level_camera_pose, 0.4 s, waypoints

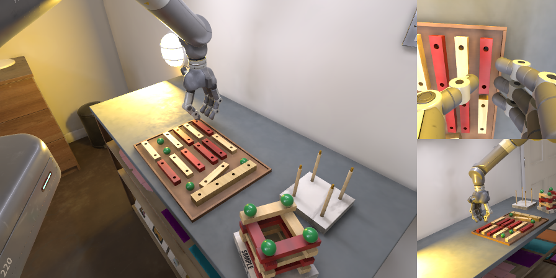R -52 451 767, 0 100 -1, 81 0 58, 22, tips 0 -23 176, 30 21 178, 0 21 178, -30 21 178. Base. Camera 531, -4 60 80, 100 6 0
R487613442500600499581500558022t500500500i500500500m500500500r500500500 B500500500

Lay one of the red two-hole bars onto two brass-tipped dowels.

R486625441500600500581500559021i500499500r500499500
